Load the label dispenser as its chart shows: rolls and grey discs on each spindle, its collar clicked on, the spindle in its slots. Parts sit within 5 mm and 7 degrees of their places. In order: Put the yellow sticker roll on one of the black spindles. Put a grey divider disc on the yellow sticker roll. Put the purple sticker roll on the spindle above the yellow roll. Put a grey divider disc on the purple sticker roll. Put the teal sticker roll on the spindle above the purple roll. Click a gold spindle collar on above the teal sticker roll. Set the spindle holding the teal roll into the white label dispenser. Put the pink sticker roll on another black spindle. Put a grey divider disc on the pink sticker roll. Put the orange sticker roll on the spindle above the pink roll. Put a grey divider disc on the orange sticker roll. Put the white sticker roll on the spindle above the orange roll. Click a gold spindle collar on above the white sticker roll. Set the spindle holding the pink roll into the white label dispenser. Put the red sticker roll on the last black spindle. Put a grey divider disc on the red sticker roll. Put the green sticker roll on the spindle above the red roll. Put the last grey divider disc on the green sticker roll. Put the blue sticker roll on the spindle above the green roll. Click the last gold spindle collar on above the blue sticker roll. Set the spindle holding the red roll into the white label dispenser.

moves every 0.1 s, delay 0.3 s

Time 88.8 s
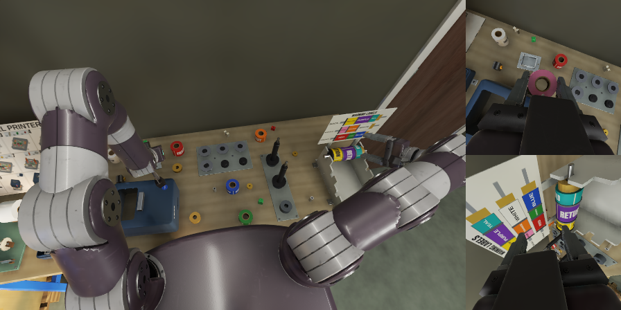C558 R617674370447551567510583445070e604597306 L423672358479576562595501531054e435561310

L555492498500520500500
L555492498500520499500
L555493498500520499500
L555494498500519499500
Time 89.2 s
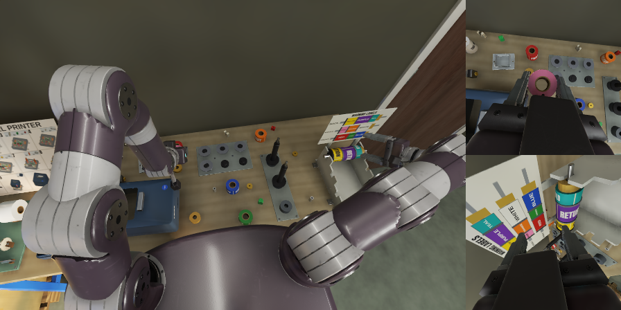C558 R617674370447551567510583445070e604597306 L447668358497575566600501503054e446557306

L555494497500519499500
L555495496500520499500
L555496496500520499500
L555496496500519500500
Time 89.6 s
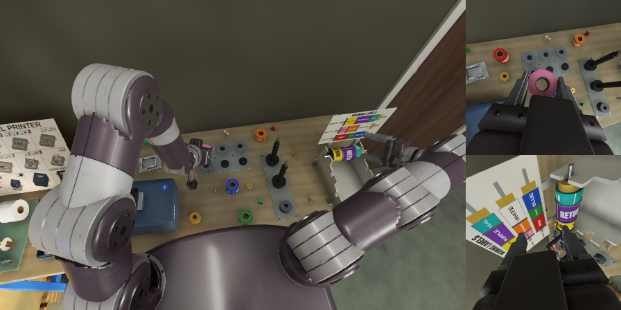C558 R617674370447551567510583445070e604597306 L468666357514576564598500478054e455555303

L555497496501519500500
L556498496501520499500
L556499496500520499500
L555500495500519499500
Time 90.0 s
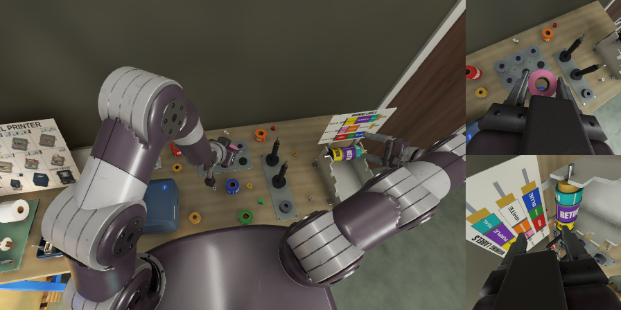C558 R617674370447551567510583445070e604597306 L495665356533576556586501449054e464555301

L554503495500519499500
L553505495500519499500
L550507495500519499500
L546508495501517499500
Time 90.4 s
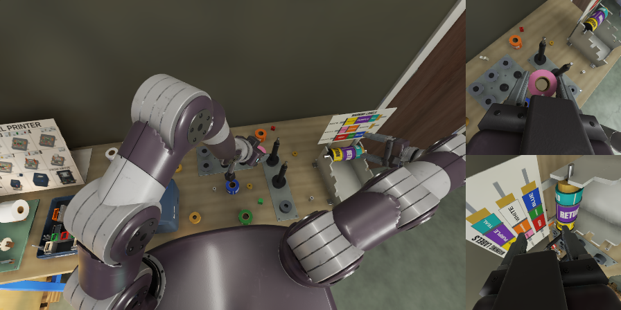C558 R617674370447551567510583445070e604597306 L519665355548576544568500426054e473559302

L535507496501513499500
L523505497500509500500
L510502498500505500500
hold
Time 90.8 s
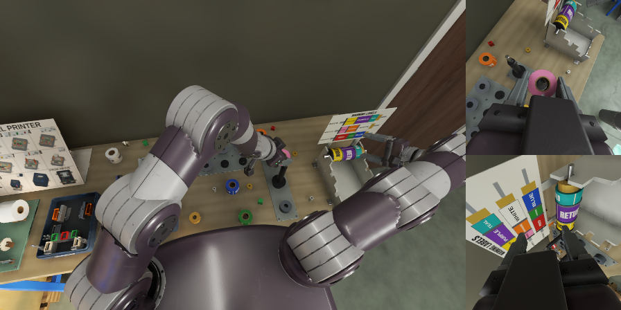C558 R617674370447551567510583445070e604597305 L540669353558576530546500411054e482566304

hold
hold
L500499498
L500503499501500498500
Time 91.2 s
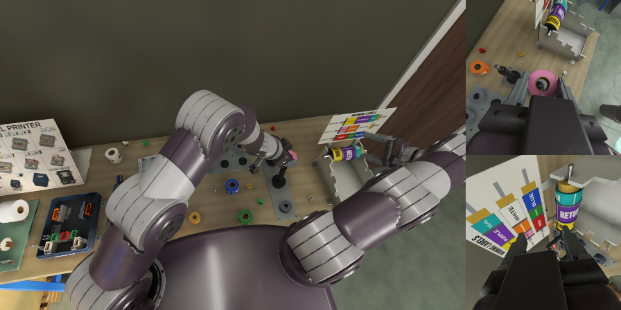C558 R617674370447551567510583445070e604597305 L544670353560576527541500409054e484569306

L498512500501500494500
L496517500502500492500
L496519500503500492500
L497517499503500494500
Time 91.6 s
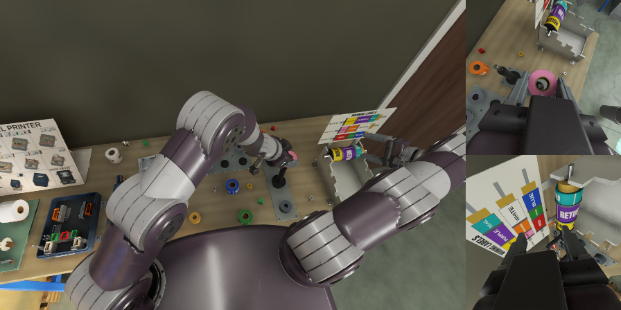C558 R617674370447551567510583445070e604597306 L545672353561574527541500409054e484570306

L497512498
L497509497
L498506498
L500504499
